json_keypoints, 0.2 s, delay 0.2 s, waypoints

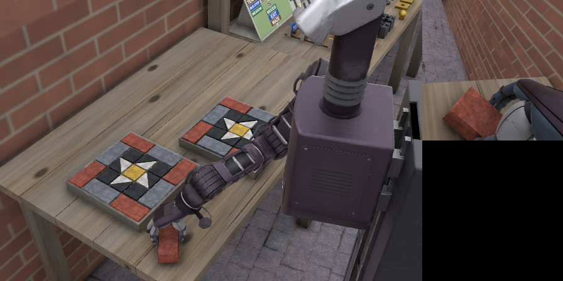R 384 -23 41, 0 0 -100, 96 29 0, 45, tips 13 10 104, 20 68 105, 5 68 105, -8 35 47, -18 35 43. Base. Camera 94 675 1002, 19 -73 -65, -97 -25 0
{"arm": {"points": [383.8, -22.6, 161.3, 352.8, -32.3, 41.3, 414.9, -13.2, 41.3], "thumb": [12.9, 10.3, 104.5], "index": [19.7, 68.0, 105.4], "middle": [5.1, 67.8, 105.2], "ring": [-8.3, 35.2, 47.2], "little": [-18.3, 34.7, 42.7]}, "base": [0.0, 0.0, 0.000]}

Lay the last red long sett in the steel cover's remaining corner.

{"arm": {"points": [383.2, -25.4, 195.4, 359.7, -32.8, 75.3, 407.7, -17.8, 75.6], "thumb": [13.7, 28.6, 101.7], "index": [18.9, 58.5, 104.3], "middle": [5.0, 57.6, 103.0], "ring": [-8.3, 35.3, 46.9], "little": [-17.8, 34.0, 43.3]}, "base": [-0.2, 0.6, 0.000]}
